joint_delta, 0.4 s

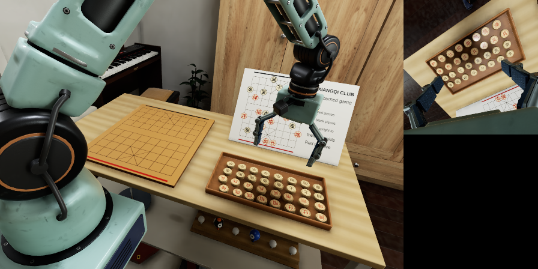R joints 30 37 -14 95 11 50 -32, 432 -336 926, 0 0 -100, 27 96 0, 138. Torso joints 364. Base. Camera -115 -260 1306, 80 23 -55, 32 -95 6

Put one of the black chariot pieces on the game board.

R475496494525505479545460 B500500500
